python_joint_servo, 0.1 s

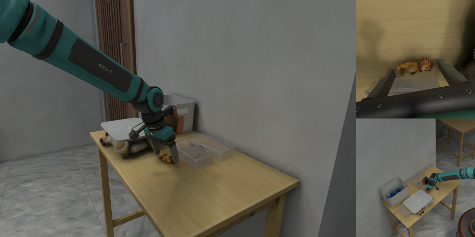R joints 41 1 120 -6 41 10, 519 -413 22, 18 -24 -95, 73 68 -4, 94. Base. Camera -204 -440 370, 96 -2 -28, -2 -100 1
arm.servo_j([0.709, 0.018, 2.100, -0.102, 0.722, 0.173])
arm.gripper.move(0.094)
base.move(0.000, 0.000, 0.000)

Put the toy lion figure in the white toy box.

arm.servo_j([0.701, 0.078, 2.015, -0.104, 0.936, 0.172])
